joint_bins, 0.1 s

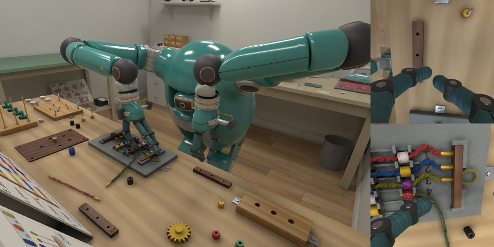R joints 121 47 -79 112 97 -77 2, 423 15 54, 0 14 -99, 1 99 14, 85, tips 0 -10 144, 12 82 143, -12 103 128. L joints 149 90 -114 131 -69 77 62, 381 243 93, -7 0 -100, 100 0 -7, 48, tips 0 9 145, 12 -9 146, -12 -103 128. Torso joints 358. Base. Camera 851 517 434, -73 -54 -42, -60 80 4

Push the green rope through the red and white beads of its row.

128 124 128 123 127 128 127 173 128 128 128 128 128 128 128 128 128 128 128 128 128 128 128 128 98 128 128 128 128 128 128 128 128 128 128 128 128 128
